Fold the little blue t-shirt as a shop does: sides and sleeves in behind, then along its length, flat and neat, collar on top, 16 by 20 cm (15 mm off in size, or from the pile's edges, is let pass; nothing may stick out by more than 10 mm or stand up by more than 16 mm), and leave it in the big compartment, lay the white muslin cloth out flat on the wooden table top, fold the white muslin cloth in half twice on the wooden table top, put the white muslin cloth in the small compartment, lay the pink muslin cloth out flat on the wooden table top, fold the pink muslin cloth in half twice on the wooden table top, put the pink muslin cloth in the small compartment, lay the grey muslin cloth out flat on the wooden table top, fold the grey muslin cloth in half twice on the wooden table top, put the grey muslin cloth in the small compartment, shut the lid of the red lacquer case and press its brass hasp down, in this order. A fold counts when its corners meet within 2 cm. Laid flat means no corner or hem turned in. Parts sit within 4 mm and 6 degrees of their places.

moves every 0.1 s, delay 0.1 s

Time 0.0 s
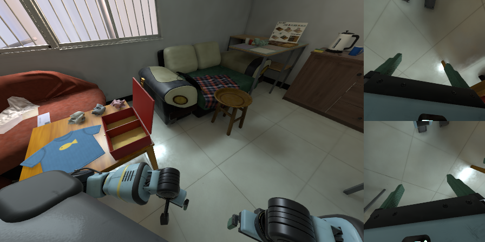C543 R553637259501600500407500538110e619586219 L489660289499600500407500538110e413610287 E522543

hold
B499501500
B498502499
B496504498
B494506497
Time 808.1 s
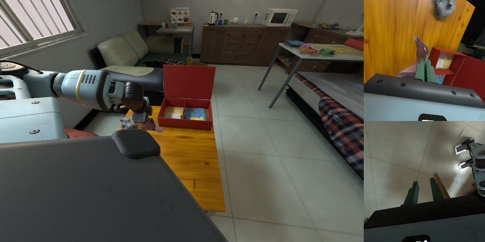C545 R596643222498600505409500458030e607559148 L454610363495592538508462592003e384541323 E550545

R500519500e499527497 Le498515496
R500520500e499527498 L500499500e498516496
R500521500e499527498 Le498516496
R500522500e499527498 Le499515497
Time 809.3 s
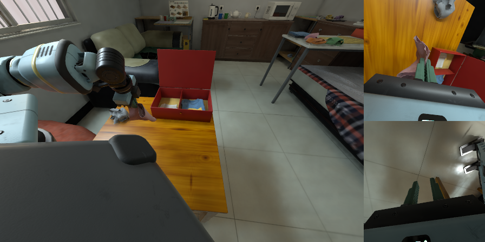C545 R590644217498600505409500458030e600568140 L447583357495592538508462592003e377536313 E550545

R501518500e501527498 Le503522501
R501517500e501526498 Le503522501
R500515500e501525499 Le503521502
R500514500e501522499 L500501500e503518502
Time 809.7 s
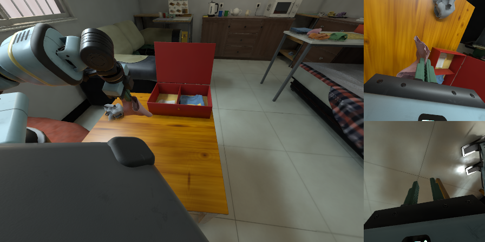C545 R587640214498600505409500458030e598569137 L445572355495592538508462592003e375535311 E550545

R500512500e500519499 Le503513502
R500510500e499516499 L500501501500500501500e503510502
R500508500e499513499 Le502509502
R500506500e498511499
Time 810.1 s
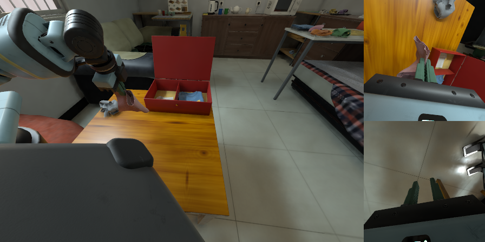C545 R585638213498600505409500458030e596569135 L443566354495592538508462592003e374534310 E550545

R500503500e498509499 L500501500
Re498507500
hold
hold
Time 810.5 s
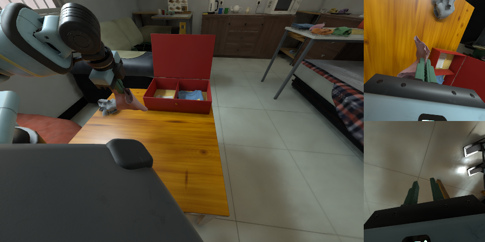C545 R585638213498600505409500459030e594570134 L442564353495592538508462592003e374533310 E550545

R500501500
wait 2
L503499503
L505498508500499501500
L508497514500499502500
